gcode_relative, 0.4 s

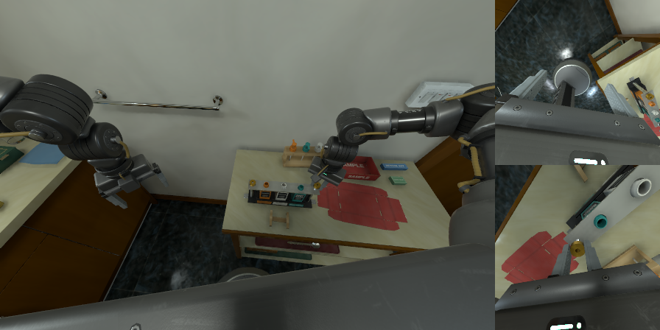R 433 -334 967, 1 0 -100, 69 72 0, 25. L 401 261 1103, 0 0 -100, 47 -88 0, 110. Camera 125 -10 1538, 61 -8 -79, -13 -99 0

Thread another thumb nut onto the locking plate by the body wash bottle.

T1 G91 G1 X-0.8 Y-0.1 Z-9.2 A0.0 B0.0 C0.0 S12.1
